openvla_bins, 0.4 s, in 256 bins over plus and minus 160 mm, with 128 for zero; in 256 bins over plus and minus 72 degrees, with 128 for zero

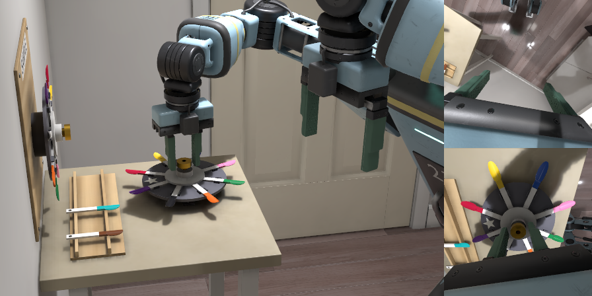R -76 26 1461, 0 90 44, 91 -18 36, 40. L 151 -7 952, 0 90 44, 53 38 -76, 110. Base. Camera 735, 0 -90 -44

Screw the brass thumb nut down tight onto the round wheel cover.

128 129 128 128 51 91 93 128 128 128 128 128 128 255 128 128 128
